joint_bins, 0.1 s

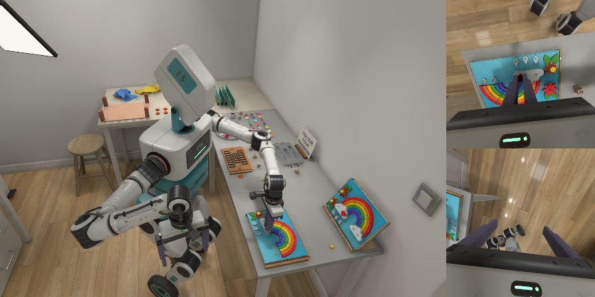R joints 140 83 -111 112 107 -114 72, 330 -419 233, 0 0 -100, -64 -77 0, 128. L joints 86 -3 -84 61 -96 93 -78, 510 -51 63, 0 0 -100, -63 78 0, 12. Torso joints 299. Base. Camera 667 -861 1064, -34 73 -59, 90 44 2

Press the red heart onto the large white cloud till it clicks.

128 128 128 128 128 128 128 255 127 128 128 129 128 128 128 25 128 128 128 128
